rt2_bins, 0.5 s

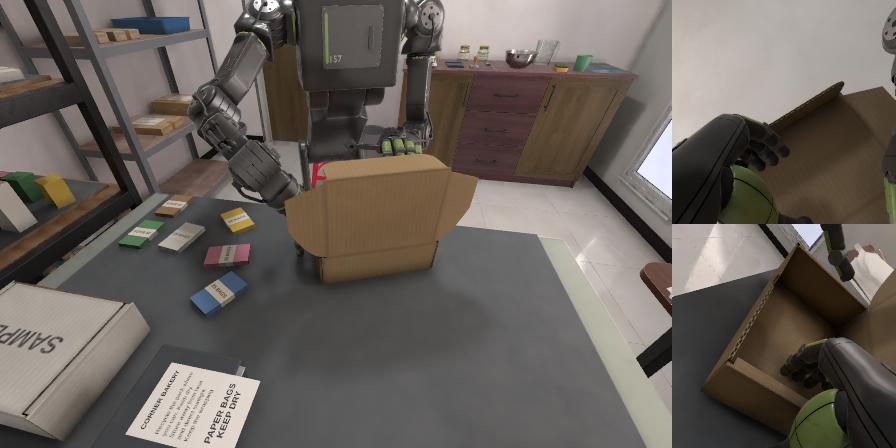R 559 -166 27, 2 -1 -100, 7 100 -1, 77, tips 15 1 125, 21 92 125, 4 95 125, -12 93 121, -27 94 107. L 556 -37 156, 86 -26 -44, -42 13 -90, 61, tips 15 -8 125, 21 -85 126, 4 -84 126, -13 -84 121, -27 -90 109. Base. Camera 1009 -226 437, -78 15 -61, 19 98 -1

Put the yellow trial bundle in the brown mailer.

0 123 123 191 128 128 132 52 128 124 128 128 131 128 128 129 128 128 128 128 128 128 128 88 147 151 149 182 113 154 128 121 128 128 135 128 128 133 128 128 133 128 128 135 128 128 128 128
